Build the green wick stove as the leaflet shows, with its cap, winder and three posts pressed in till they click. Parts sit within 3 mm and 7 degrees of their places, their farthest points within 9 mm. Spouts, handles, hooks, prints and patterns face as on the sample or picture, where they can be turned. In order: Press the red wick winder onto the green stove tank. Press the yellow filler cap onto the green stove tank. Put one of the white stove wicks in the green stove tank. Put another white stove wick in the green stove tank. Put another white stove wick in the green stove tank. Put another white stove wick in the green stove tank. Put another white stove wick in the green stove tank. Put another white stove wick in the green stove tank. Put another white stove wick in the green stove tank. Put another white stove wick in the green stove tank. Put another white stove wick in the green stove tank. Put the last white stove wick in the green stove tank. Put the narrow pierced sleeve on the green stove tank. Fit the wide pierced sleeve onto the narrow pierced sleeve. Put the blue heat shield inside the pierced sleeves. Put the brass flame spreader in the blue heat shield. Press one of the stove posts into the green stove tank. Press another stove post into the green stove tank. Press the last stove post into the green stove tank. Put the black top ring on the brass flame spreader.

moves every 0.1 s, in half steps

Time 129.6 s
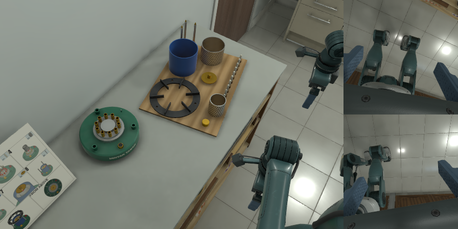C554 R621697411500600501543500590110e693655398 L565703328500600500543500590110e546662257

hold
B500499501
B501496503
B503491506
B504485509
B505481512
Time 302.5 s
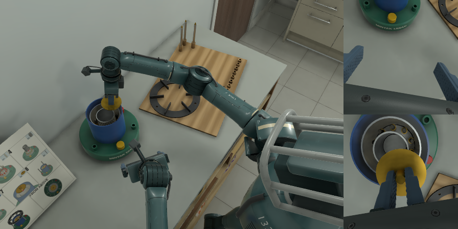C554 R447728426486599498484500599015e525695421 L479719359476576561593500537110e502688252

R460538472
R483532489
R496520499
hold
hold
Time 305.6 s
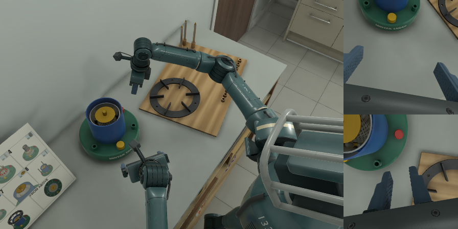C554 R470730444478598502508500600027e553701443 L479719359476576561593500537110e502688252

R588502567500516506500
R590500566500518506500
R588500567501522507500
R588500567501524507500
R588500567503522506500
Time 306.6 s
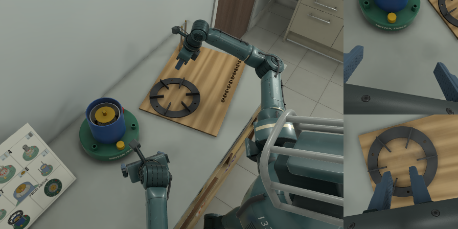C554 R514730477469594514543500591027e598705449 L479719359476576561593500537110e502688252

R516500513500504500500e513502498
Re503502500
hold
hold
hold
B498500501
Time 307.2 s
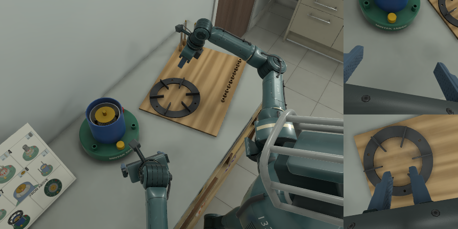C554 R516730479469594515544500590027e599705449 L479719359476576561593500537110e502688252

B490498509
B476496522
B462493536
R506498500 B454492543
B456492541
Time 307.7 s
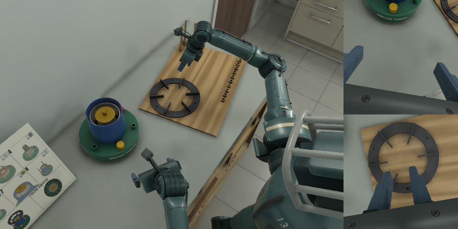C554 R515730473468594512536500593027e601705451 L490719350470576558589500545110e522688246

B467494530
B484497515
B493495508
B491489513
B481480524
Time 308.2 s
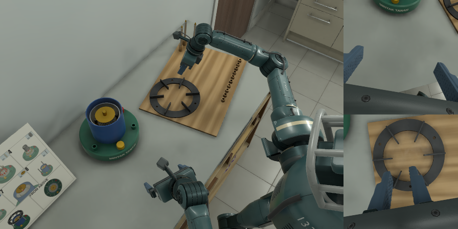C554 R514730469468594510529500596027e602705454 L497719345466576556586500552110e538688243

B473473533
B470469536
B471470536
B475474531
B482482522
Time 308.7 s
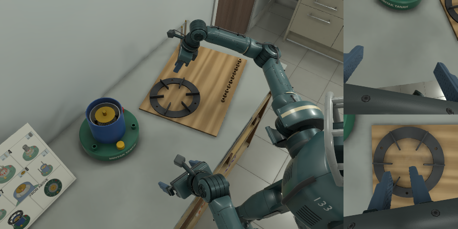C554 R509730473466594505517500599027e598705467 L508719347460576551579500562110e560688251

B491492511
B498498503
B501498502
B500495504
B499492506
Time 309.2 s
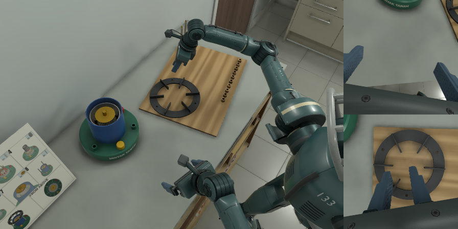C554 R507730473466594505515500599027e596705470 L509719347458576550577500564110e564688252

B498491507
B498490508
B498491508
B499492506
B499495504
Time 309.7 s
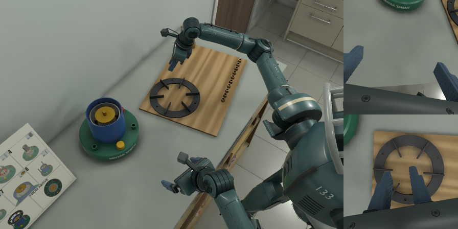C554 R503730475466594504512500599027e592705474 L509719349457576549576500566110e566688255

hold
B500499501
hold
hold
B500499501
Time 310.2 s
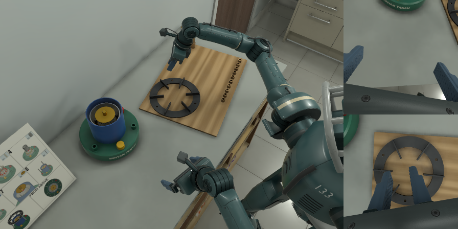C554 R503730475466594504512500599027e591705474 L509719349457576549575500566110e566688256

hold
B499498502
B499497502
B500497502
B500497502
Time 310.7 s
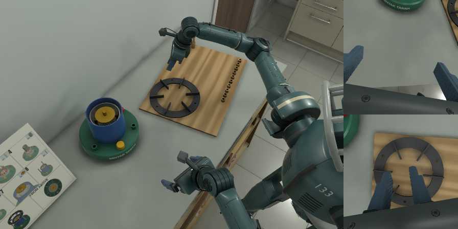C554 R502730475466594503511500599027e591705475 L509719349456576549575500566110e567688257

B500497503
B499496503
B499496503
B499496504
B500496504
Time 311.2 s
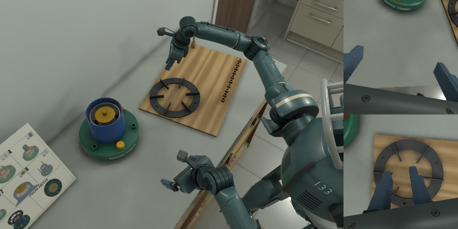C554 R500730476466594503510500600027e589705477 L508719350456576548574500567110e567688258

B500496504
B499495504
B499495504
B499495504
B499495504
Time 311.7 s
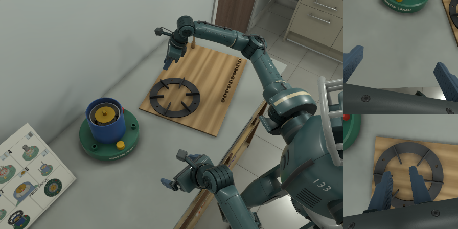C554 R498730476466594502508500600027e587705478 L508719351455576548573500568110e568688259

B499494505
B499494505
B499494504
B499495504
B500495505
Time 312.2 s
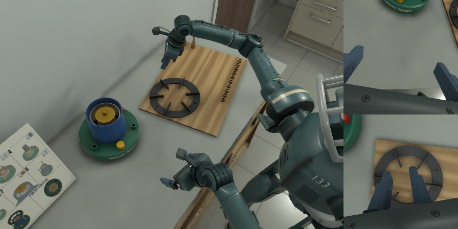C554 R495730477466594502507500600027e584705481 L507719352454576547572500569110e569688261

B500495505
B499494505
B499494504
B499494504
B499495504
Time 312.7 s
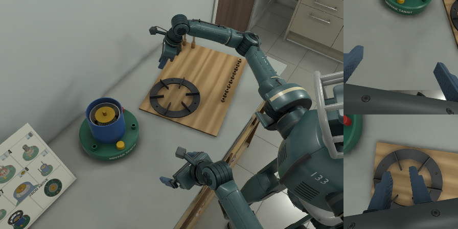C554 R493730477466594501505500600027e581705483 L507719352454576546571500571110e570688263

B499495505
B499495504
B499495504
B500496504
B500496504
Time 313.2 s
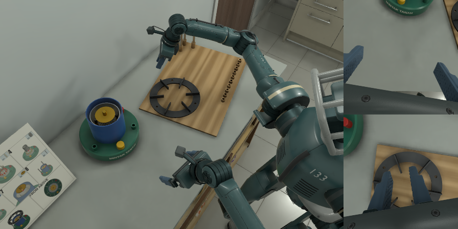C554 R491730478466594501504500600027e579705485 L507719353453576545570500572110e571688265

B499496503
B499496503
B499496503
B500497503
B500497502
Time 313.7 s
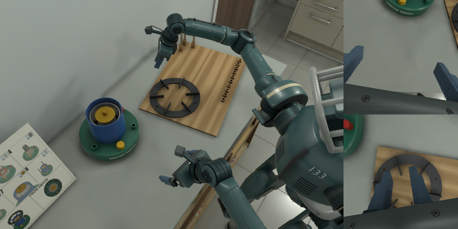C554 R489730478466594500502500600027e577705486 L506719354452576545569500573110e572688266

B500498502
B499498502
B500498501
B500498501
hold
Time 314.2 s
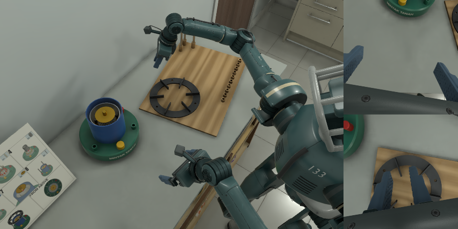C554 R488730478466594500502500600027e576705487 L506719354452576545568500573110e572688267

hold
hold
hold
hold
R504490507
R511480520
